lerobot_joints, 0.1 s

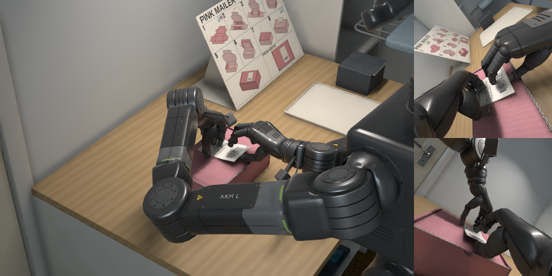R joints 36 27 -73 123 -43 -80 79, 467 -36 99, 73 7 -68, 68 -1 73, 25, tips 15 24 123, 24 64 125, 6 65 125, -9 39 64, -21 39 58. L joints 71 23 -67 84 80 -64 -23, 526 -8 87, 0 -2 -100, -26 96 -2, 41, tips 15 -19 125, 22 -74 125, 4 -75 125, -12 -76 121, -27 -78 109. Torso joints 239. Base. Camera -302 944 1044, 54 -60 -59, -75 -67 0
{"right_j1.pos": 36.3, "right_j2.pos": 27.5, "right_j3.pos": -72.9, "right_j4.pos": 123.1, "right_j5.pos": -42.6, "right_j6.pos": -79.8, "right_j7.pos": 78.6, "right_grip.pos": 26, "right_thumb_x.pos": 15.0, "right_thumb_y.pos": 24.4, "right_thumb_z.pos": 123.3, "right_index_x.pos": 23.9, "right_index_y.pos": 64.4, "right_index_z.pos": 125.1, "right_middle_x.pos": 5.9, "right_middle_y.pos": 64.7, "right_middle_z.pos": 124.7, "right_ring_x.pos": -9.4, "right_ring_y.pos": 39.2, "right_ring_z.pos": 64.3, "right_little_x.pos": -21.3, "right_little_y.pos": 39.5, "right_little_z.pos": 58.4, "left_j1.pos": 71.0, "left_j2.pos": 22.8, "left_j3.pos": -66.6, "left_j4.pos": 83.6, "left_j5.pos": 80.3, "left_j6.pos": -64.2, "left_j7.pos": -22.6, "left_grip.pos": 43, "left_thumb_x.pos": 15.5, "left_thumb_y.pos": -18.6, "left_thumb_z.pos": 124.6, "left_index_x.pos": 21.5, "left_index_y.pos": -74.3, "left_index_z.pos": 125.2, "left_middle_x.pos": 4.3, "left_middle_y.pos": -74.7, "left_middle_z.pos": 125.1, "left_ring_x.pos": -12.1, "left_ring_y.pos": -76.0, "left_ring_z.pos": 121.3, "left_little_x.pos": -27.3, "left_little_y.pos": -77.6, "left_little_z.pos": 108.9, "t1.pos": 238.8, "forward.pos": 0.0, "left.pos": 0.0, "turn_left.pos": 0.0}

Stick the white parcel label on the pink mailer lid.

{"right_j1.pos": 34.8, "right_j2.pos": 27.8, "right_j3.pos": -73.6, "right_j4.pos": 125.7, "right_j5.pos": -43.9, "right_j6.pos": -81.3, "right_j7.pos": 77.7, "right_grip.pos": 28, "right_thumb_x.pos": 16.1, "right_thumb_y.pos": 23.3, "right_thumb_z.pos": 124.4, "right_index_x.pos": 24.0, "right_index_y.pos": 64.6, "right_index_z.pos": 125.2, "right_middle_x.pos": 5.9, "right_middle_y.pos": 65.4, "right_middle_z.pos": 124.7, "right_ring_x.pos": -9.6, "right_ring_y.pos": 39.4, "right_ring_z.pos": 65.0, "right_little_x.pos": -20.9, "right_little_y.pos": 39.3, "right_little_z.pos": 59.0, "left_j1.pos": 70.0, "left_j2.pos": 23.0, "left_j3.pos": -66.9, "left_j4.pos": 83.5, "left_j5.pos": 80.0, "left_j6.pos": -63.4, "left_j7.pos": -23.3, "left_grip.pos": 44, "left_thumb_x.pos": 14.7, "left_thumb_y.pos": -19.1, "left_thumb_z.pos": 124.7, "left_index_x.pos": 20.6, "left_index_y.pos": -77.0, "left_index_z.pos": 125.5, "left_middle_x.pos": 3.5, "left_middle_y.pos": -74.6, "left_middle_z.pos": 125.1, "left_ring_x.pos": -12.2, "left_ring_y.pos": -75.9, "left_ring_z.pos": 121.1, "left_little_x.pos": -27.1, "left_little_y.pos": -78.4, "left_little_z.pos": 108.8, "t1.pos": 238.3, "forward.pos": -0.1, "left.pos": 0.0, "turn_left.pos": 0.0}
